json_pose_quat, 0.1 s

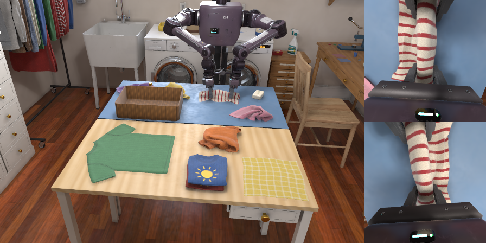R 502 -34 18, 0 14 -99, 100 0 0, 39. L 494 89 18, 0 -14 -99, -100 -1 1, 40. Base. Camera 2268 -43 870, -85 -8 -51, -10 99 0
{"right": {"position": [0.502, -0.034, 0.018], "rotation": [0.050, -0.705, -0.706, -0.048], "gripper": 0.039}, "left": {"position": [0.494, 0.089, 0.018], "rotation": [0.050, 0.710, -0.701, 0.047], "gripper": 0.040}, "base": [0.000, 0.000, 0.000]}

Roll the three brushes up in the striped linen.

{"right": {"position": [0.502, -0.033, 0.019], "rotation": [0.051, -0.704, -0.706, -0.048], "gripper": 0.037}, "left": {"position": [0.494, 0.088, 0.020], "rotation": [0.051, 0.708, -0.702, 0.046], "gripper": 0.037}}
